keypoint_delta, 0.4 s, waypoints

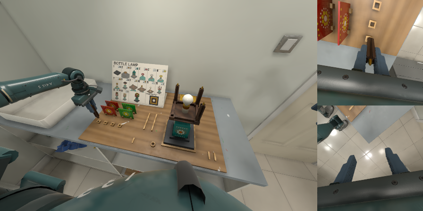R 425 203 184, -1 100 0, 64 0 77, 63. L -374 428 428, -1 100 0, -21 0 -98, 15. Base. Head 12 43. Camera 567, 0 68 73, 100 0 0

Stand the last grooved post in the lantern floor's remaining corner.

R500500500 L645431457505499516499499486 B500500500
